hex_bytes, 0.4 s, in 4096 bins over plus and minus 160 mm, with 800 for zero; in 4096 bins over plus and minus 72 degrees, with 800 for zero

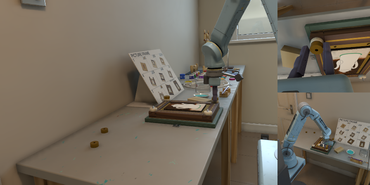R 296 237 928, 0 100 0, -35 -1 -94, 32. Base. Camera 304, -1 20 98, 100 7 0

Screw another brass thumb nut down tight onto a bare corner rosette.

88B7BF7FE7FA7FB29B8D9800800800
